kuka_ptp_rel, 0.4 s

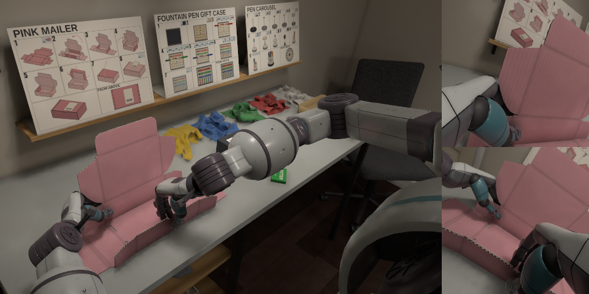R joints 94 29 -94 110 30 -81 88, 678 39 51, 3 -1 -100, 100 1 3, 21, tips 21 37 153, 30 78 155, 6 78 155. L joints 49 32 -25 84 82 -37 14, 831 151 47, 10 -82 -56, -99 -2 -14, 0, tips 18 -47 152, 25 -66 154, 7 -62 154. Torso joints 476. Base. Camera 109 525 763, 55 -65 -52, -72 -69 10

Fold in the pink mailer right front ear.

R: PTP_REL {A1 1.20, A2 0.67, A3 1.22, A4 1.92, A5 1.78, A6 -1.41, A7 -0.32}
R: GRIP(32.2)
R: SET_thumb({thumb_x 0.2, thumb_y -7.0, thumb_z -0.2})
R: SET_index({index_x 0.0, index_y 6.8, index_z 0.0})
R: SET_middle({middle_x 0.0, middle_y 7.6, middle_z 0.0})
L: PTP_REL {A1 -0.07, A2 -0.01, A3 -0.01, A4 -0.01, A5 0.00, A6 0.03, A7 -0.03}
L: SET_thumb({thumb_x 1.5, thumb_y 0.4, thumb_z 0.6})
L: SET_index({index_x 0.5, index_y 1.0, index_z -1.2})
